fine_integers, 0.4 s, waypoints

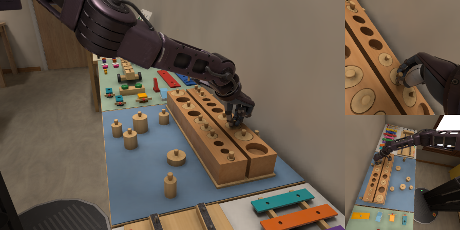R 457 -512 80, 1 0 -100, 99 -16 1, 4, tips 13 29 104, 21 50 105, 5 43 104, -8 35 49, -18 35 44. Base. Camera -116 -827 423, 64 62 -45, 70 -72 -1
45709,-51199,8041,23897,20291,117,411,1270,2938,10437,2087,4954,10518,461,4263,10449,-804,3523,4884,-1848,3488,4397,0,0,0

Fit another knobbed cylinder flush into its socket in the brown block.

45139,-50985,10368,23902,20286,104,2825,1265,1948,10439,2089,5944,10514,580,5907,10490,-804,3322,5142,-1798,3388,4547,-30,3,0
